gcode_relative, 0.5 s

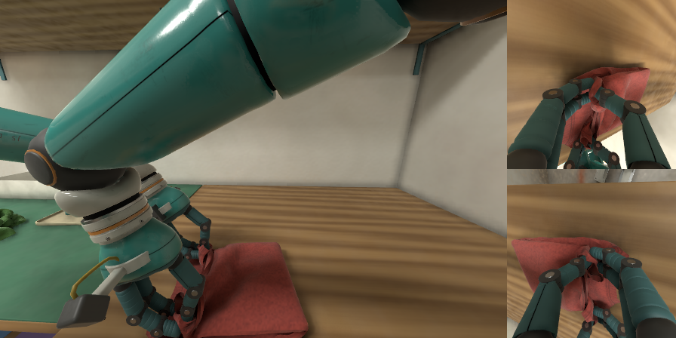R 336 178 32, 11 -29 -95, -35 88 -31, 0, tips 0 -7 145, 12 5 146, -12 6 146. L 456 227 36, 19 -49 -85, 32 -79 52, 0, tips 0 9 145, 12 -4 147, -12 -3 145. Base. Head 18 14. Camera 197 28 286, 92 29 -25, 30 -95 0

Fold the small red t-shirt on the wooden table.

T1 G91 G1 X-2.3 Y4.9 Z1.4 A0.0 B0.0 C0.0 S24.5
T1 M100 (thumb) 0.0 -31.9 11.6
T1 M100 (index) 0.0 28.4 8.7
T1 M100 (middle) 0.0 27.6 7.7
T2 G91 G1 X-1.6 Y4.4 Z1.3 A0.0 B0.0 C0.0 S24.3
T2 M100 (thumb) 0.0 30.6 11.4
T2 M100 (index) 0.0 -30.0 8.3
T2 M100 (middle) 0.0 -28.2 8.3
